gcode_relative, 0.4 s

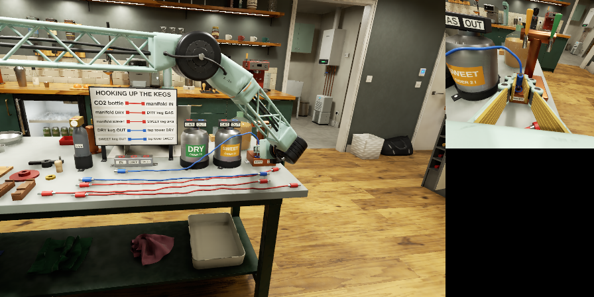R 1018 550 92, -2 94 -34, 100 2 0, 17. Camera 613 -580 497, 18 93 -33, 98 -18 5

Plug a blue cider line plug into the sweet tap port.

G91 G1 X-0.3 Y-0.4 Z-10.0 A0.0 B0.0 C0.0 S0.1
